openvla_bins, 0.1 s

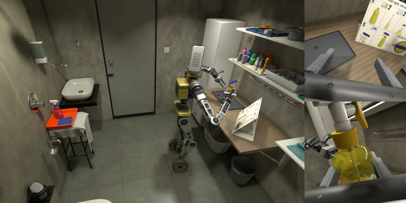R 797 -118 1710, 48 -55 68, 88 27 -40, 60. L 836 -193 1978, 62 78 -7, -53 35 -77, 90. Base. Camera 2003, 0 -84 -54

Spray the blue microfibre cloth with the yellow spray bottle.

128 128 128 128 128 128 117 128 128 128 128 128 128 209 110 129 121
